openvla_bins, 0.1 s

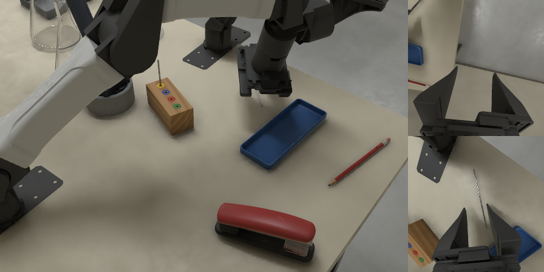R 102 -132 868, -11 43 90, 99 0 12, 44. L 283 -259 875, 3 70 71, 60 -58 55, 75. Camera 555, 0 -72 -70

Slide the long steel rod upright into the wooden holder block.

128 128 128 128 128 128 98 128 128 128 128 128 128 255
